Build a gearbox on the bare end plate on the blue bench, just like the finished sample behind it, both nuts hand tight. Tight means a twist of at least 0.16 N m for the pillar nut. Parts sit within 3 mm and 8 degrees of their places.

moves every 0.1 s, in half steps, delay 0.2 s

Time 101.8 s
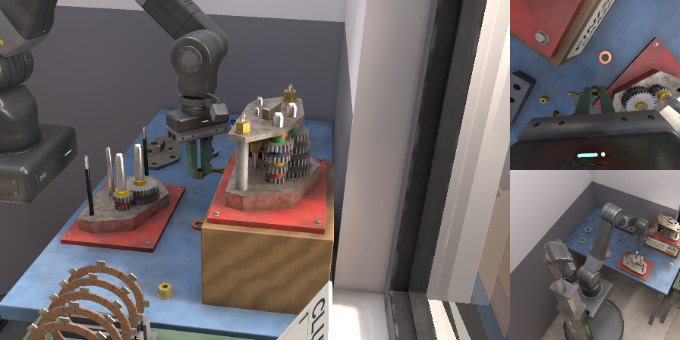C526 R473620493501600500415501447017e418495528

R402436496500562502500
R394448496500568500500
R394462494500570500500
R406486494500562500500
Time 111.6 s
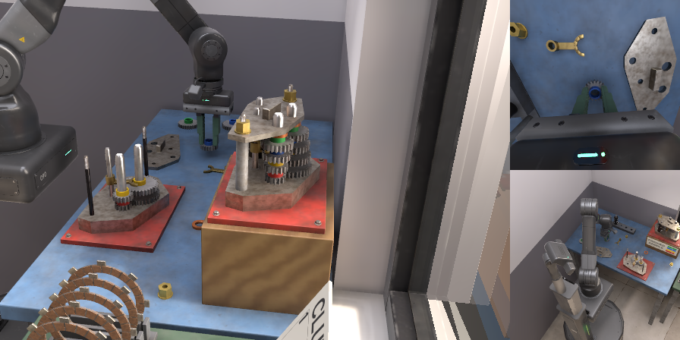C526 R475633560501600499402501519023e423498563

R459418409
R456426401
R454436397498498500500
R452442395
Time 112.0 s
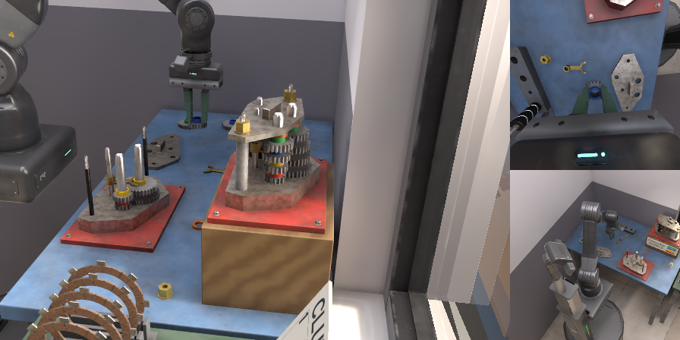C526 R468614544500600500402500518023e406487552

R451450391500498502500
R451456387500498502500
R451462385
R449468385498498500500
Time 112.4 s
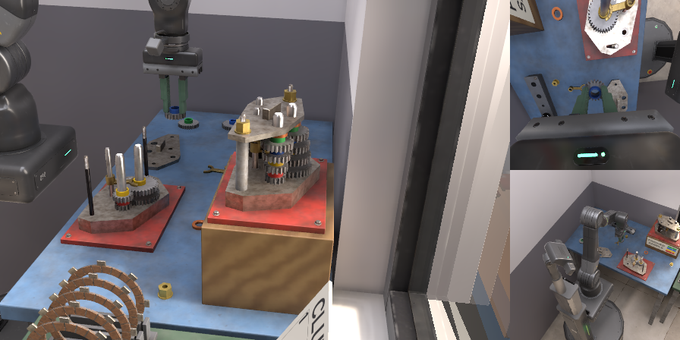C526 R458601522501600500401501517023e392481544

R447478385
R449492385498498502500
R454514395498498502500
R463532414
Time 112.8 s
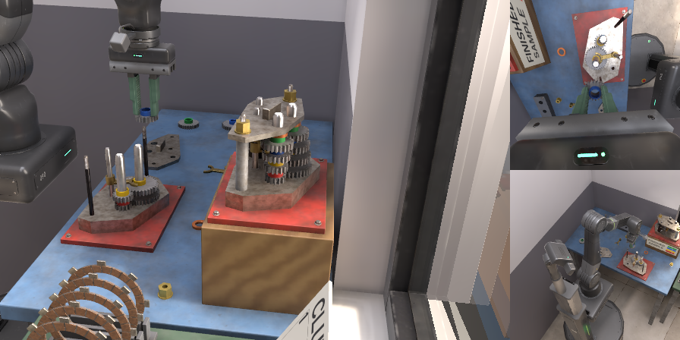C526 R447595497501600500401501516023e385480537

R477538447498498500500
R491534477
R498520496
hold
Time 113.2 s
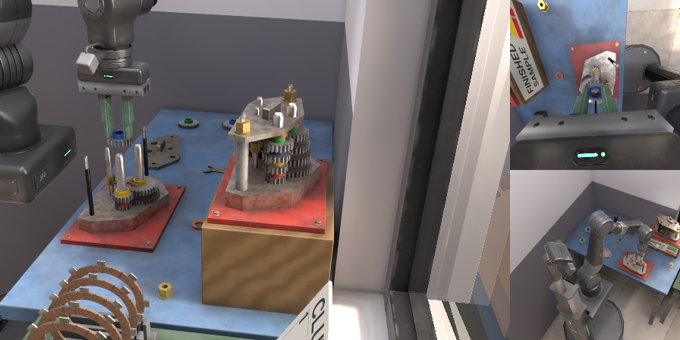C526 R440600479500600500401500514023e389482529

hold
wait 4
R500500504
hold
hold
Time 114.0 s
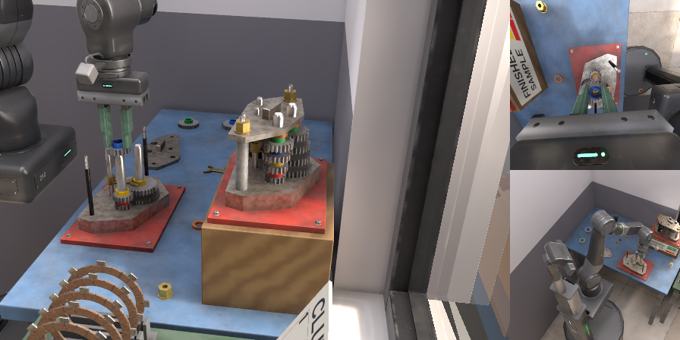C526 R440602479500600499401500514023e390482528

hold
R498504502
R500512502
R500520502
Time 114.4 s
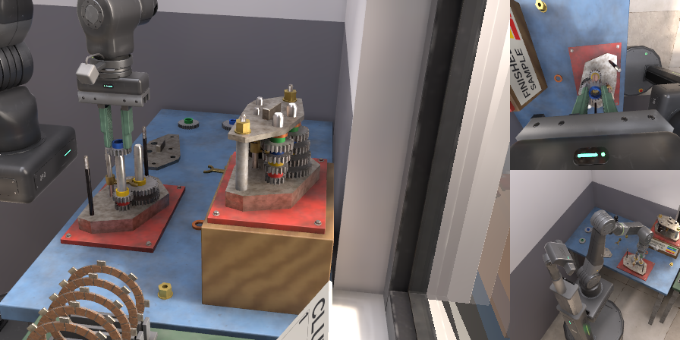C526 R440603479500600499401500514023e391482528

R500528502
R498546502
R498560502
R498562500
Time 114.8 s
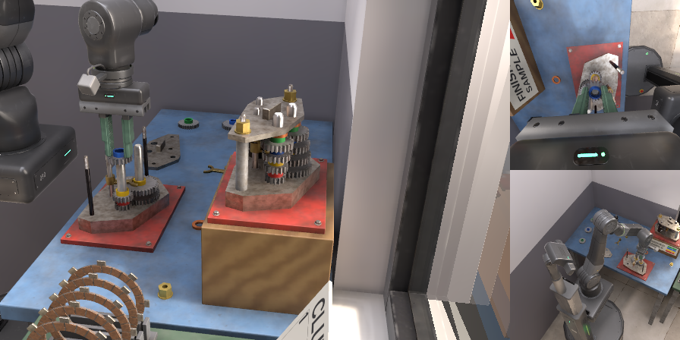C526 R440608479500600499401500514023e393484527

R500552500
R498534502
R498516502
R498504502
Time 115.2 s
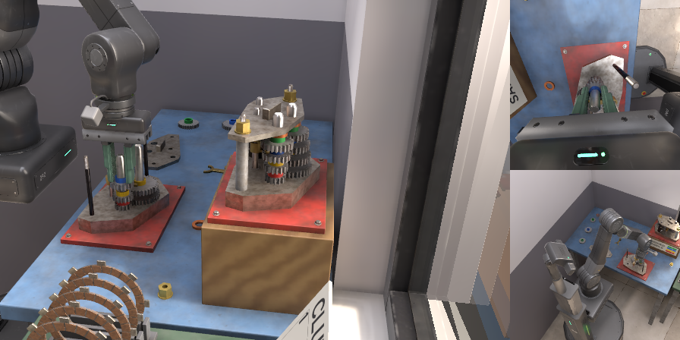C526 R440621479500600499401500514023e402488522

hold
hold
R500500502500500500510
R500500502500500500509
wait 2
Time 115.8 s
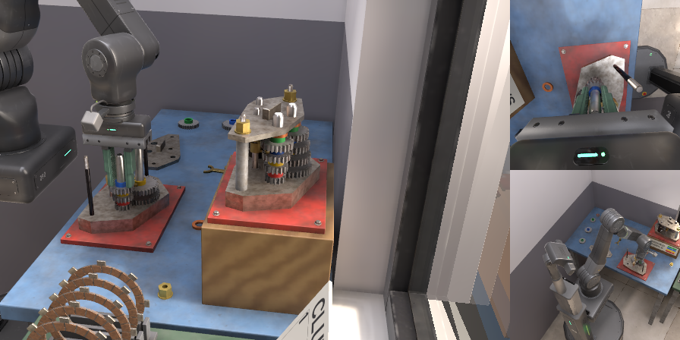C526 R440622479500600499401500514023e403489521

hold
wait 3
R498486502
R498466502
R498436502
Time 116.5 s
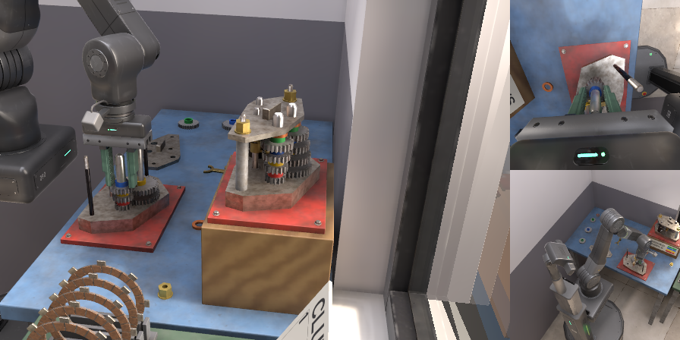C526 R440622479500600499401500514032e403489521

R498414502
R500404508
R505408518502496500500
R517430549504490500500
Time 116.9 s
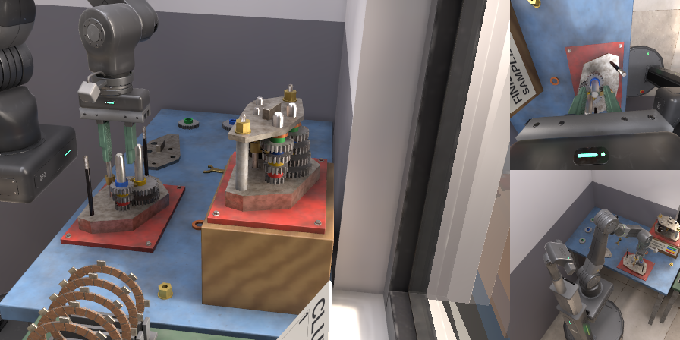C526 R440607479500600499401501514032e395484526

R529456580504486500510
R540484603504482500500
R543502613506478500500
R543516617506476500500
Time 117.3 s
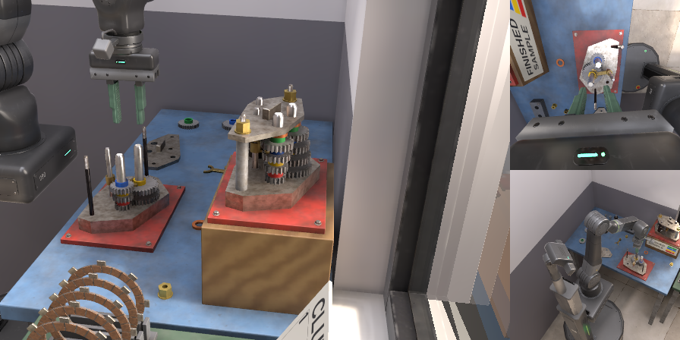C526 R444594491501600501400500506032e385480534

R541522617506478500500
R541528615506478500500
R543532615508478500500
R543536615508478500500
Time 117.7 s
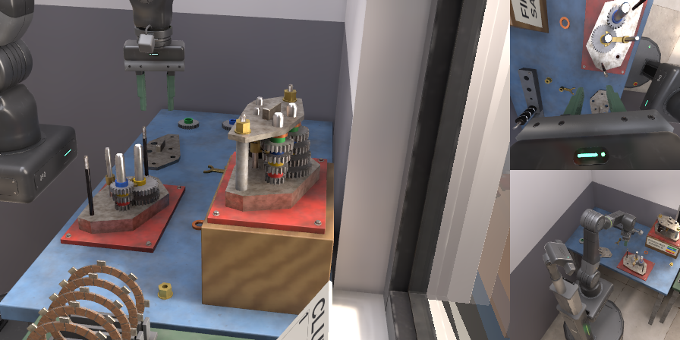C526 R453597516499600504401500489042e387480541

R541538613506480500500
R541540613506480500500
R541542613508478500500
R541542611508478500500
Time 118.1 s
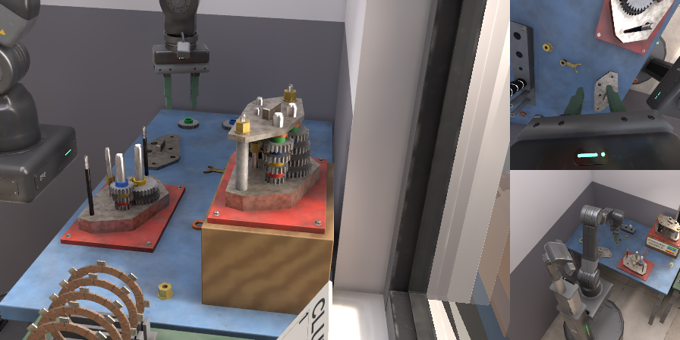C526 R462605540497600508403499474042e396483547

R539544609506478500500
R539546609506480500500
R539546609506480502500
R539548609506480502500
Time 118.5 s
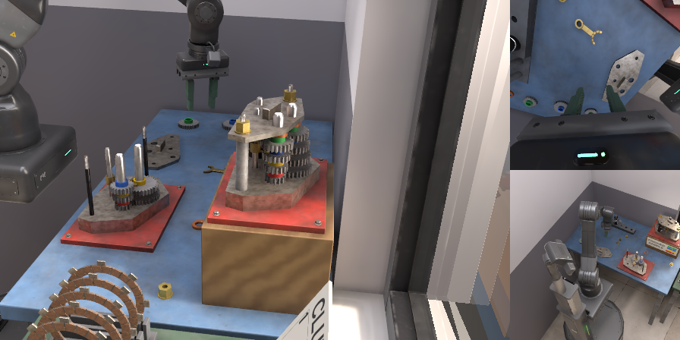C526 R471614563494599511409500458042e408488556

R537550608506480500500
R538550606506480500500
R538550604506480502500
R534550596506480502500
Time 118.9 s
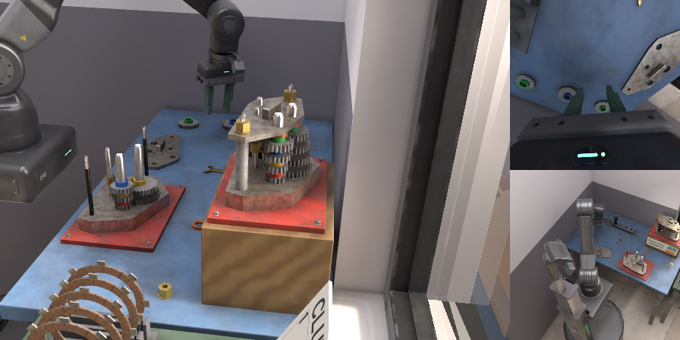C526 R480624587491599513416500445042e420497569

R529546584504482502500
R521534557504488500500
R512522533504494500500
R505510512
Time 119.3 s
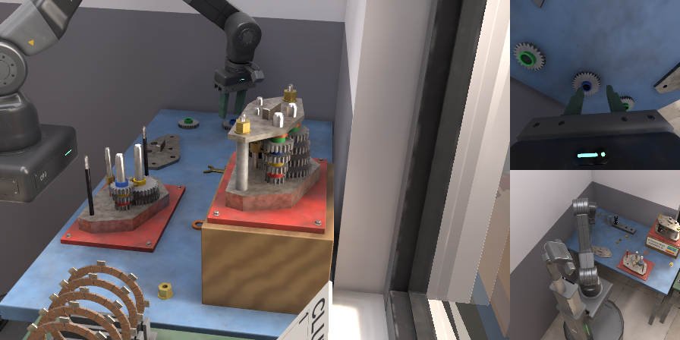C526 R487634606486598514425499434042e430509581

R502502504
hold
hold
hold
hold
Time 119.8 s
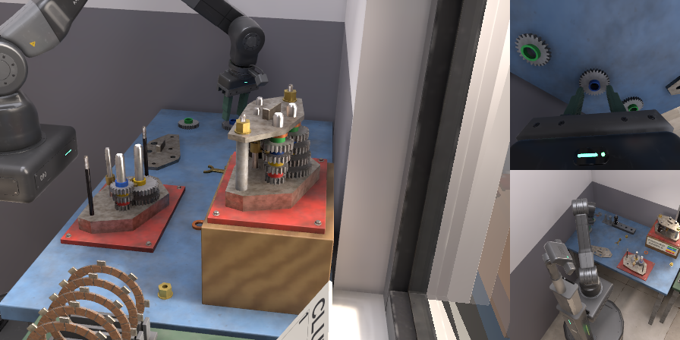C526 R488636609486598516426500433042e432513584

hold
R496498496
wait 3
R498506500
R496512502
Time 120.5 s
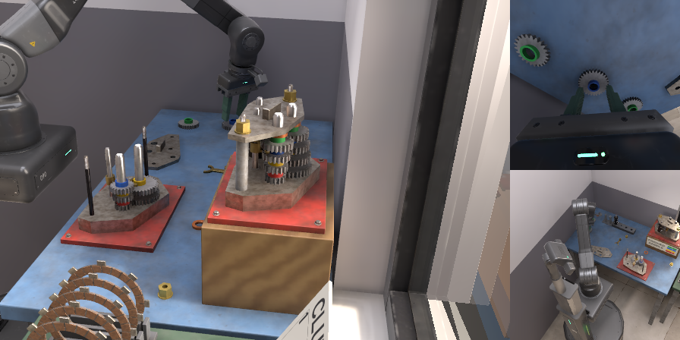C526 R488636609486598516426500433042e432513584

R496512502
R498510500
R498506498
R498504498
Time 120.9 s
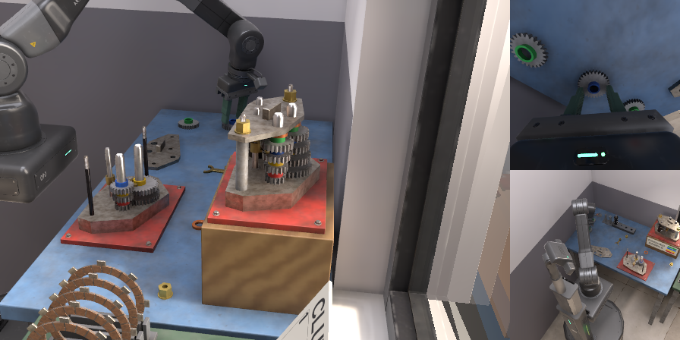C526 R488639609486598516426500433042e433514585

hold
hold
R498498500500500500460
R498498500500500500460
R498498498500500500460
